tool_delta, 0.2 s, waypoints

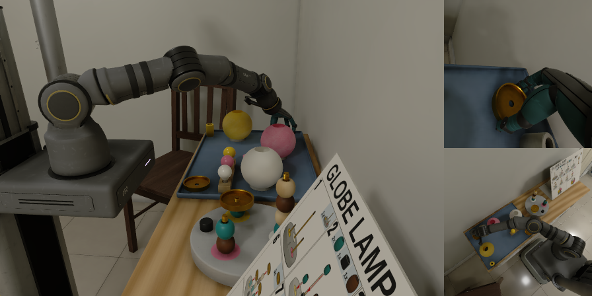R 195 391 1067, 0 100 0, 87 0 49, 64, tips 13 2 105, 18 79 107, 3 77 105. Base. Camera 410, -1 38 93, 100 3 0

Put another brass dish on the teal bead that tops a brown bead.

R500500480500500502484t501515500i500496501m500492499 B500500500
